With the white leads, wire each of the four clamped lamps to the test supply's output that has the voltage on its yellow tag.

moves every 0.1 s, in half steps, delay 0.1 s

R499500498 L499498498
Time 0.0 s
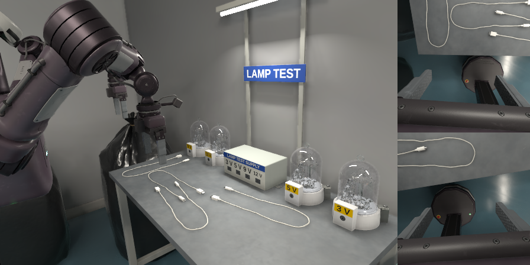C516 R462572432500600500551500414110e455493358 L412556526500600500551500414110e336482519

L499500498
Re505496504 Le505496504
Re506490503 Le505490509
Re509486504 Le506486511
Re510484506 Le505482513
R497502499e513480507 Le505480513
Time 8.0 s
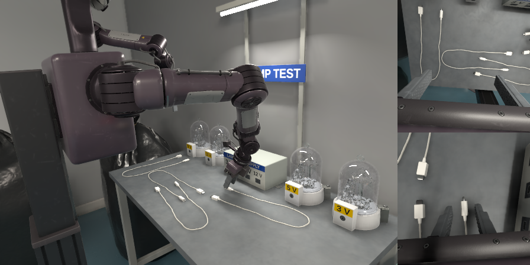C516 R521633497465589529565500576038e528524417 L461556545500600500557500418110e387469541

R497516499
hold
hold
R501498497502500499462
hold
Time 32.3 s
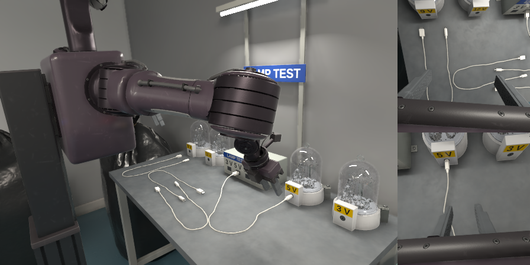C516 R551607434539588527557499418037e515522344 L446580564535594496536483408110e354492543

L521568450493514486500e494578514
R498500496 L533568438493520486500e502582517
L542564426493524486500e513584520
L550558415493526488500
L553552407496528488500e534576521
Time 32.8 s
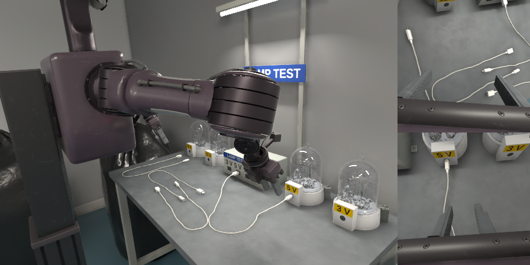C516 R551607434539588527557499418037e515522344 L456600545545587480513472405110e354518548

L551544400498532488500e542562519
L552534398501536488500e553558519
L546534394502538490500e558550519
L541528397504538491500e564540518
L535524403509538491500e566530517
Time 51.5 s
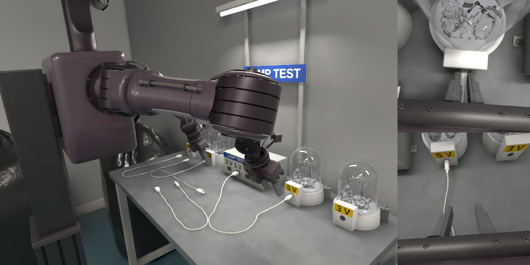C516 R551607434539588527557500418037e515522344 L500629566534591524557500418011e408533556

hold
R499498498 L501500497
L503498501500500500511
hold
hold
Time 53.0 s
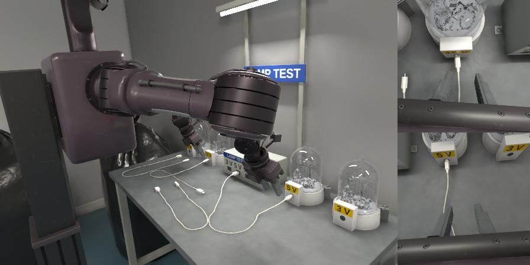C516 R551607434539588527557500418037e515522343 L493616555541590517537500407038e395528558

L487486407501562493500e471488502
L494496408501564493500e482498500
L495504410499564494500e493506499
L495508410498564492500e504502500
L495508410498564492500
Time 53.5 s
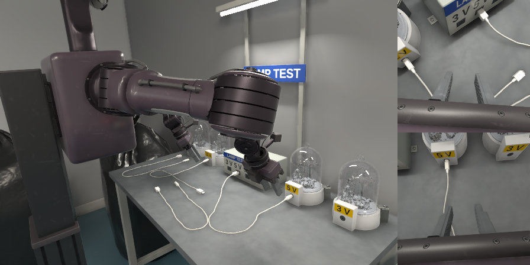C516 R551607434539588527557500418037e515522343 L491615532549587492483500401038e390527558

L497506409496564493500
L496512407496562493500
L495518410496558493500
L495520421495550496500
L495520435496540497500
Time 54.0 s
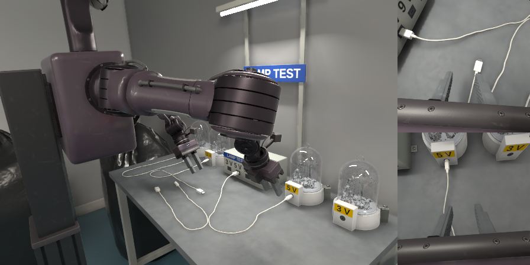C516 R551607434539588527557500418037e515522343 L490619507541583462431500427038e397529558

L497518452497528499500
L497514468499516498500
L496506484499508498500
Le509494500
hold
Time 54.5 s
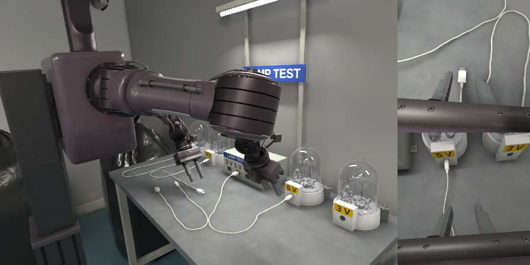C516 R551607434539588527557500418037e515522343 L490623497533582453418500442038e405531556

hold
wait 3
L496500502
hold
hold
hold
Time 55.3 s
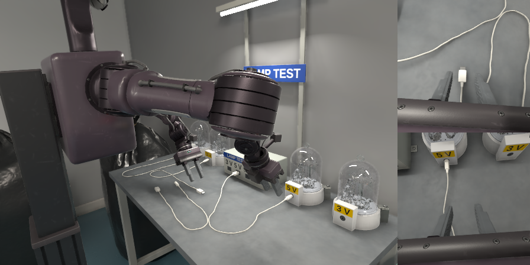C516 R551607434539588527557500418037e515522343 L490623498533582453419500442038e405531556

L502524495500498500500
L506548490500494500500
L504548491
L503536496
L500524500
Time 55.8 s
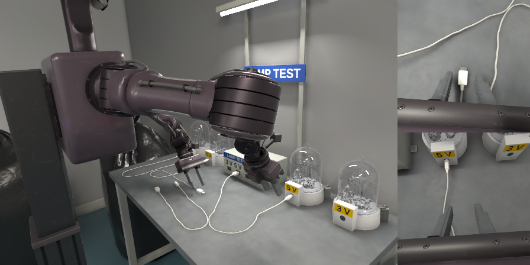C516 R551607434539588527557500418037e515522343 L491633496534582454420500440038e408537554

L497514499
L497508499
hold
hold
L498498501500498500462
hold
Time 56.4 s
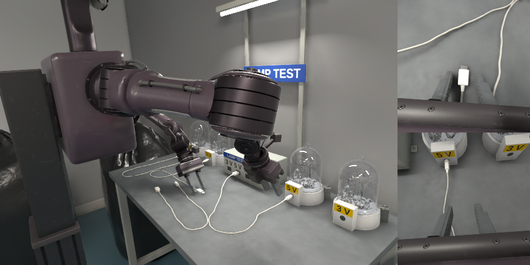C516 R551607434539588527557500418037e515522343 L491635496535582454420500440038e408538554

hold
hold
hold
hold
hold
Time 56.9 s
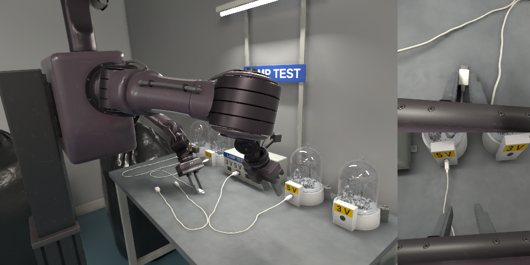C516 R551607434539588527557500418037e515522343 L491635496535582454421500439017e408538554

hold
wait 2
L504480498500498500500
L512462496500492500500
L524454494500478500500
L537456489500462500500e507494501
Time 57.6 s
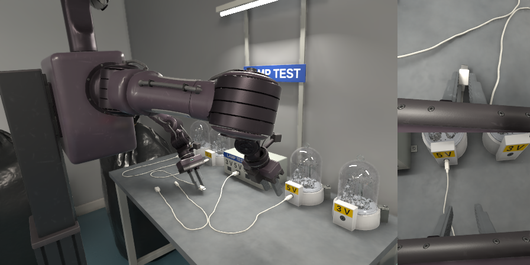C516 R551607434539588527557500418037e515522343 L495628495538582457426500433016e408536555

L552464486502450499500e524502494
L564472484502442499500
L568484482500440500500
L568492482499438498500
L566496483501438497500
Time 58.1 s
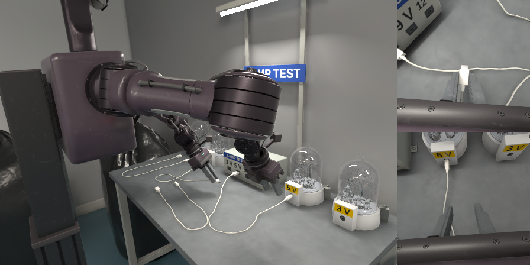C516 R551607434539588527557500418037e515522343 L512622491555582484472500404016e419541550

L564498484502438499500e577534448
L566500488500438500500e582534436
L568500491500438500500e578540425
L568506496500440500500e573542412
L566510501501442497500e567534408
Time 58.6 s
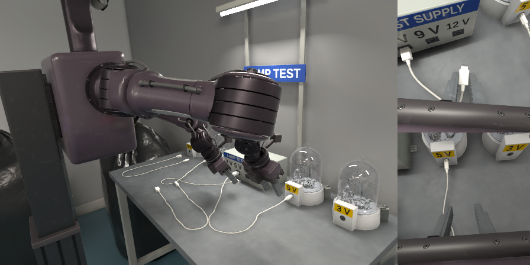C516 R551607434539588527557500418037e515522343 L532623488554582517530500405016e439552531

L554514508501452497500e553522420
L541518514500464500500
L530518518500480500500
L520512517499492498500
L508506511
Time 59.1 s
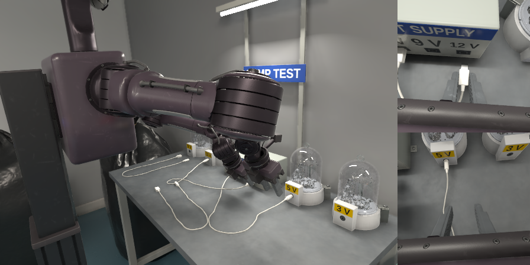C516 R551607434539588527557500418037e515522343 L543628491547582532556500417016e448555517

L502500504500500500500
hold
hold
L503498505
L507498510500498500500
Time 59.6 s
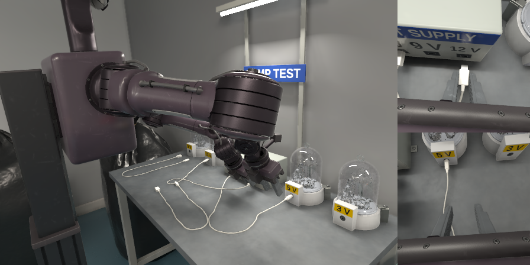C516 R551607434539588527557500418037e515522343 L544628492547582533557500418016e449555516

L508498511
L507498510
L508498507
L508498507
L508498507
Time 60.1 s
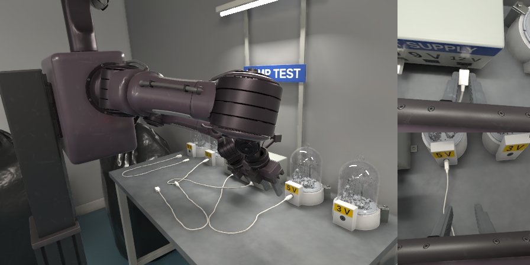C516 R551607434539588527557500418037e515522343 L547629494546582533557500418016e450554515

L509496509
L513496511
L517496516
L523496517
L526496520
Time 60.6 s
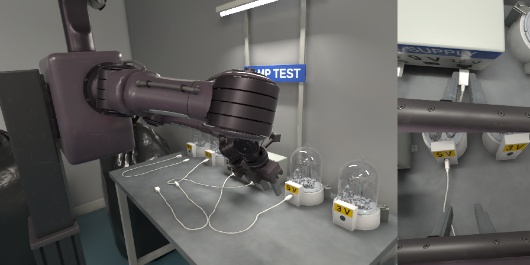C516 R551606434539588527557500418037e515522344 L548628495545583532557501418016e451553513

L529494521
L533494523
L536494526
L538494530
L538494530
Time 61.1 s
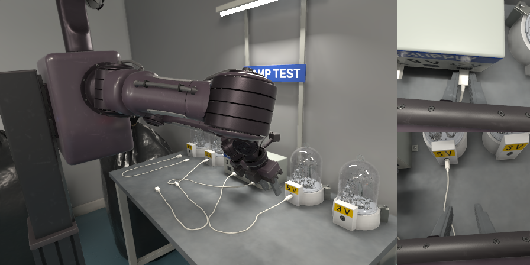C516 R550606433540588527557500418037e515522344 L549628495543585531557501418016e453553511

L535494527
L516496514e498492513
L498498501
L496500497
L496498497
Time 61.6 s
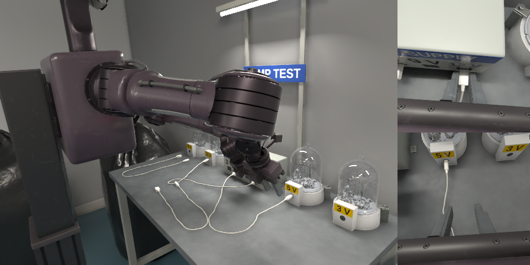C516 R552607434539588527557500418037e516522344 L549629495546583533558501418016e451553514

hold
hold
L507496505
L515494512
L524494519
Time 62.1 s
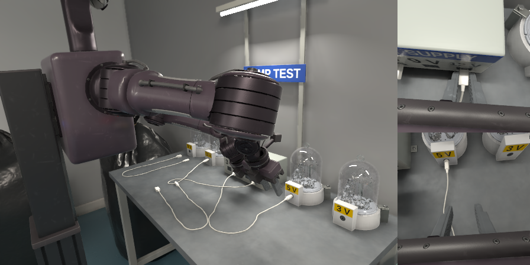C516 R551606434539588527557500418037e515522344 L549628495545583532557501418016e452553513

L530492523
L533492523497498499500
L533492523496498500500
L531494524508500485500
L530498523521500471500
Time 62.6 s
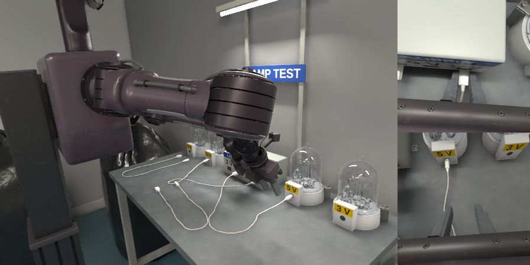C516 R550606433539588527557500418037e515522344 L549628495543585530557501418016e453552511

L530498523516498474500
hold
L530494523500498496500
L526494520496498500500
L512496510496498497500e505490504
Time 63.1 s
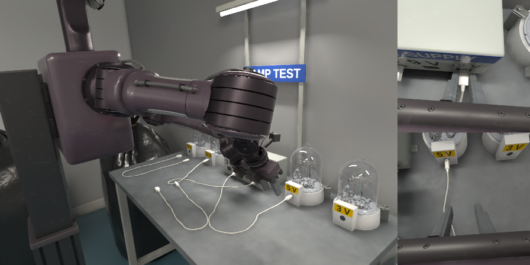C516 R551606433539588527557500418037e515522344 L549628496545583533557502418016e452553512

L496498497e495498512
L494498497
L494498497
hold
hold
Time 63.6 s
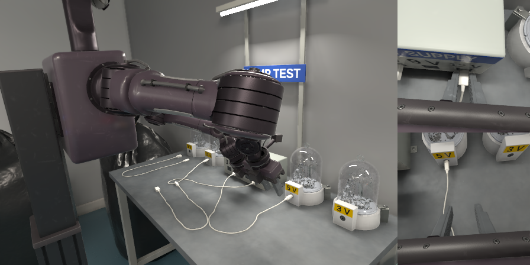C516 R552607434539588527557500418037e515522344 L549629496547582533558500418016e451553515

L494498497500500500512
hold
hold
hold
hold
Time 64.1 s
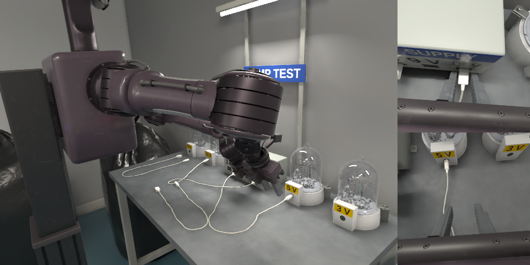C516 R551607434539588527557500418037e515522343 L549629495547582533557500418028e451553515

hold
L496496500500500500509
L485476492
L470454486
L448440496498502501500
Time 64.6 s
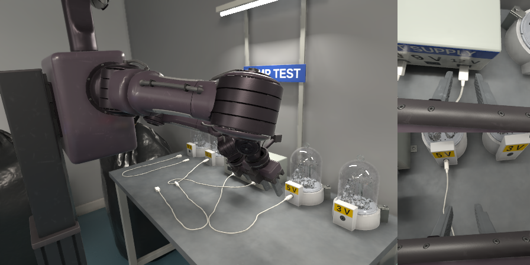C516 R551607434539588527557500418037e515522343 L546623493547582533557500418037e449554517

L430438517499502503500e464510544
L424456549499500503500e454508554
L427478572497500504500e442504562
L429494585497502504500e433498562
L433502587497502504500e429492562
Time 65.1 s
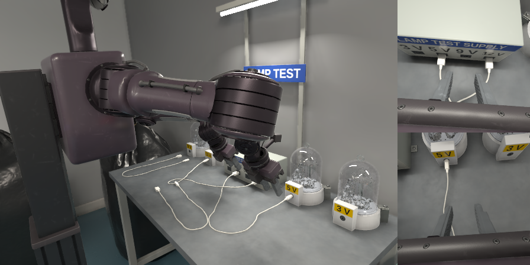C516 R551607434539588527557500418037e515522343 L529614505546583531556499417037e438556530

L433504587e426486557
L435502586499502503500e424480554
L435504586498502505500
L435504586497502504500
L435504586497502504500
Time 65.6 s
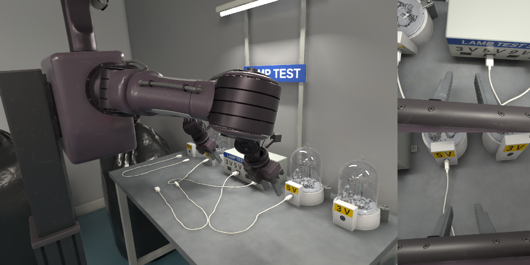C516 R551607434539588527557500418037e515522343 L511615529544585529555500416037e416552546

L435502586497502504500
L435502586497502504500e424468524
L434504585e426466519
L435504586499502503500e434468512
L436504584497502504500
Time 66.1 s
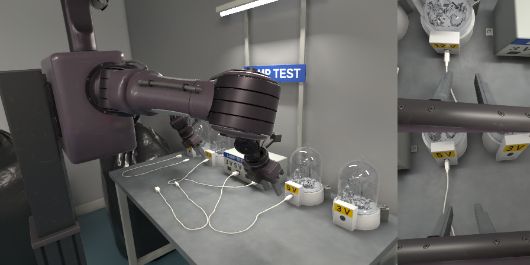C516 R551607434539588527557500418037e515522343 L491616556542587526553500415037e389542554

L437504586
L435510586499500503500
L437516583497502504500
L442520578
L452522564
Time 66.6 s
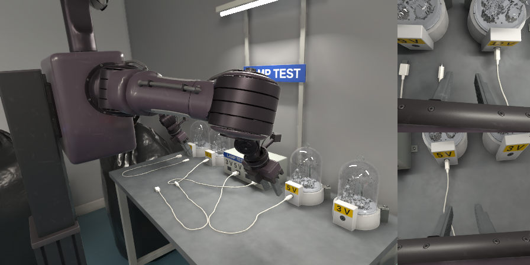C516 R551607434539588527557500418037e515522343 L475620579540589523551500414037e375536554

L464520544501500502500
L480512522
hold
L499498498500500500500
hold
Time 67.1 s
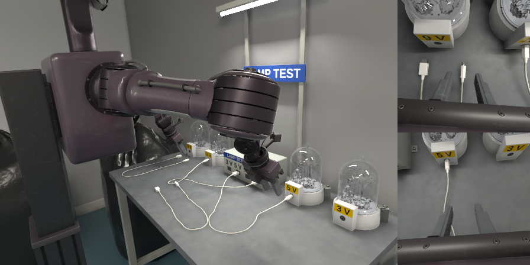C516 R551607434539588527557500418037e515522343 L470623586539589523551500414037e373535554

L501502497
L506526503
L511548508500502500500
L510548506e530520500
L505536502
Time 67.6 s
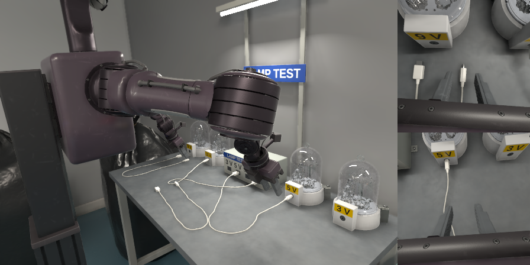C516 R551607434539588527557500418037e515522343 L472631587539589523550500414037e377539554

L502522499
L498516496
L497506499
hold
hold
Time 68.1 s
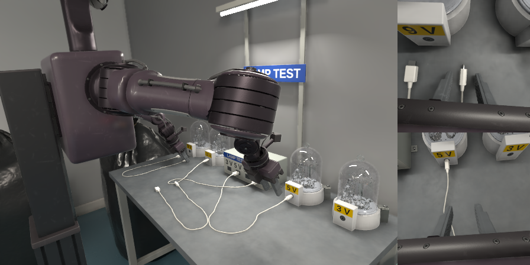C516 R551607434539588527557500418037e515522343 L472635587539589523550500414037e379541553

L500498500500500500462
hold
L499498498
hold
hold
hold
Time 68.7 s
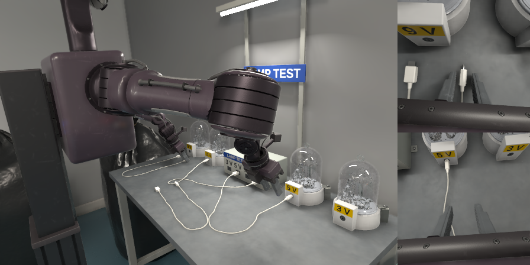C516 R551607434539588527557500418037e515522343 L472635587539589523550500414013e379541553

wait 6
L499498498
hold
hold
L486474496
L473456501500496500500
L467462531500490500500
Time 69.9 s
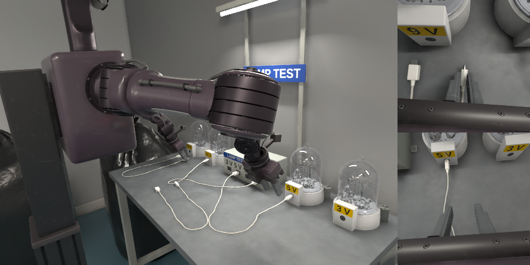C516 R551607434539588527557500418037e515522343 L470631587539589524552500414011e375538553

L474478557500488500500
L492492558500492500500
L512504539500496500500
L509504518
hold
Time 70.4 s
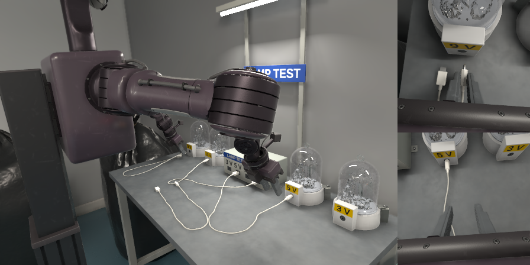C516 R551607434539588527557500418037e515522344 L468629599537589526557500418011e378538554

hold
hold
hold
L501500506
L502498512
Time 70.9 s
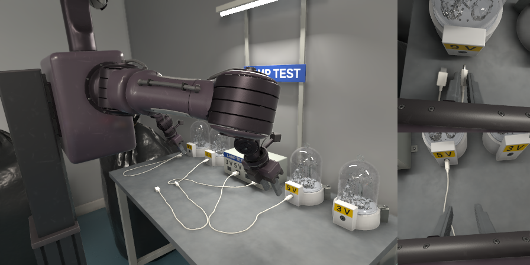C516 R551607434539588527557500418037e515522343 L468629600537589526557500418011e378538554

L504496512
L507496505
L509498504
L508498507
L508498507
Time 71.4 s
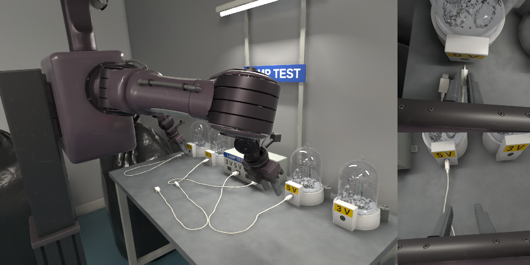C516 R551607434539588527557500418037e515522343 L470629602537589526557500418011e381539554

L509498504
L512498505
L511496508
L514494509
L518494513
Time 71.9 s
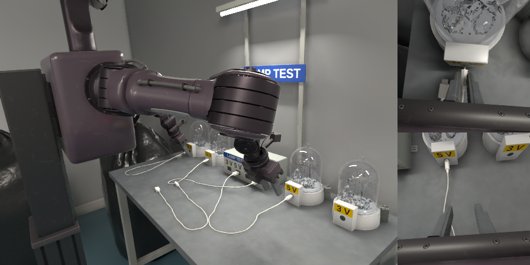C516 R551606434539588527557500418037e515522344 L472629604536590525557500418011e384540554

L522494516
L525492516505500497500
L525494518517498502500
L525494518527498508500
L525492518521500505500
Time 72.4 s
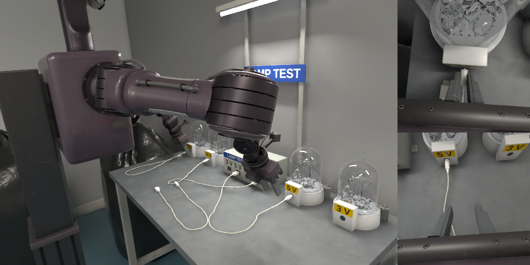C516 R551606434539588527557500418037e515522344 L473629604529590532556512418011e388541554

L525494518505500493500
L525494518479498473500e499496503
L525494518461498460500
L528492519474498468500
L528492519501498488500
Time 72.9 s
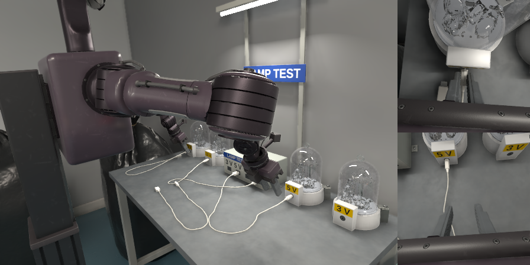C516 R551606434539588527557500418037e515522344 L473629604542590514556487418011e388541555

L528494519530498509500
L530492518544498520500
L530494518512498496500
L528494519474498468500
L527492517488500477500
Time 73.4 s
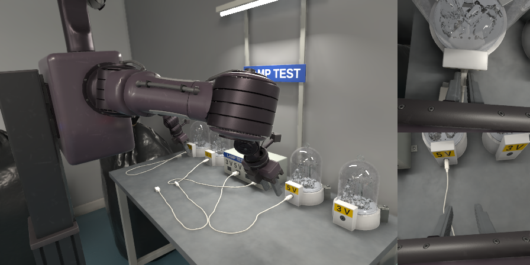C516 R551606433539588527557500418037e515522344 L474629605538591518557493418011e389541555

L522492516518498500500
L509494504520498503500
L497496495
L494496492
L495496491503500496500
